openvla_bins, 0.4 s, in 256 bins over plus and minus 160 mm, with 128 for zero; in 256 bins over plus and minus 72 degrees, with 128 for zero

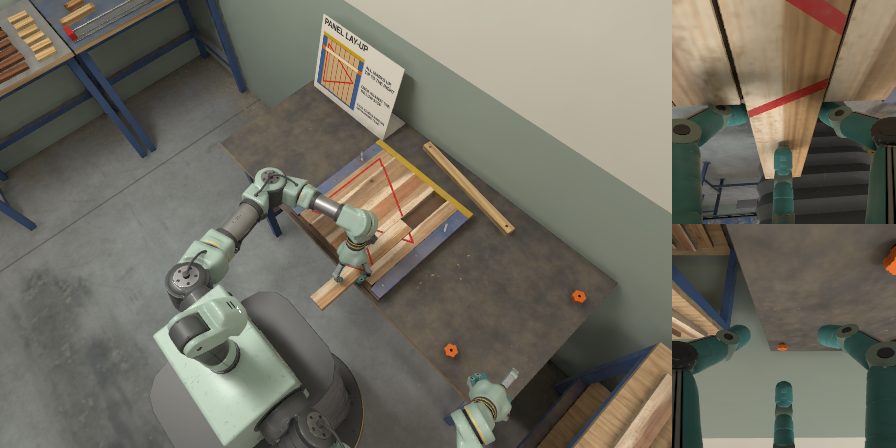R 418 407 1083, 56 -7 82, -32 -94 14, 67, tips 0 -42 147, 36 21 147, -36 21 147. L 35 163 1355, -15 70 70, 94 32 -12, 56, tips 0 41 146, 35 -22 146, -21 -13 144. Base. Camera 2163, -8 -47 -88

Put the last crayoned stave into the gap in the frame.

128 128 128 128 128 128 122 128 128 128 128 128 128 128 128 128 113 138 121 135 129 129 130 128 127 128 130 128 128 120 124 129 128 128 128
